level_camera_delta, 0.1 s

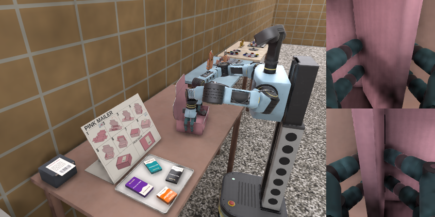R 225 765 1423, 2 100 7, -33 8 -94, 6, tips 19 -12 129, 19 10 128, -19 10 128, -19 -11 128. L 154 754 1211, 0 100 0, -32 -1 -95, 40, tips 19 28 132, 19 -28 131, -19 -29 131, -19 28 131. Base. Camera 789, -1 46 89, 100 2 0

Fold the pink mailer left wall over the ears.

R501503500500500500494t500502499i500495498m500495498r500507498 L499502498500500500497t500494499i500500501m500501499r500495500 B500500500
